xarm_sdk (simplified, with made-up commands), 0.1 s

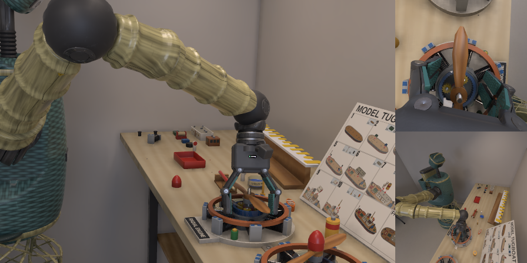R 623 -453 53, -5 -33 -94, -99 13 0, 89. Camera 287 -1454 457, 20 96 -21, 98 -20 4
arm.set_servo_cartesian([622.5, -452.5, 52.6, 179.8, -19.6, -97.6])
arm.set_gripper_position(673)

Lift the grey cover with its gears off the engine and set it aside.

arm.set_servo_cartesian([622.8, -452.0, 57.1, 180.1, -19.6, -97.8])
arm.set_gripper_position(612)
